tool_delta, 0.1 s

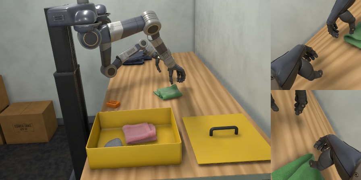R 215 580 1528, -3 100 -2, 77 3 63, 45, tips 15 17 124, 21 77 126, 4 77 125, -13 78 122, -28 80 109. L 161 550 1693, 17 98 -4, -97 17 18, 46, tips 15 -17 124, 21 -77 125, 4 -77 126, -13 -78 121, -28 -80 110. Base. Camera 639, -3 38 93, 100 8 0

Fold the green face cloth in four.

R499499502500500501499t500500500i500499500m500499500r500499500l500499500 L500500500500500500501t500500500i500500500m500500500r500500500l500500500 B500500500
